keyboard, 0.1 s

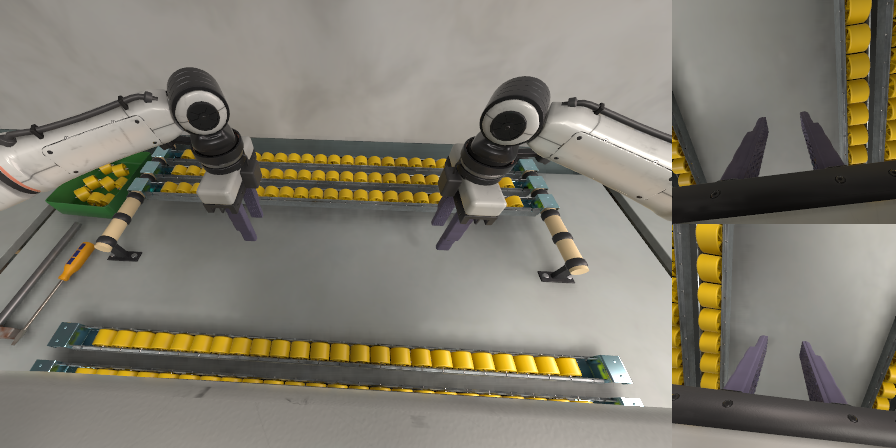R 209 434 290, 0 100 1, -5 1 -100, 47. L -169 433 311, 0 100 1, 6 -1 100, 47. Base. Head 3 54. Camera 524, 0 81 58, 100 0 0

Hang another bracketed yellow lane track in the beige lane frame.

R> d10 f7 s22 L> a12 f7 s20
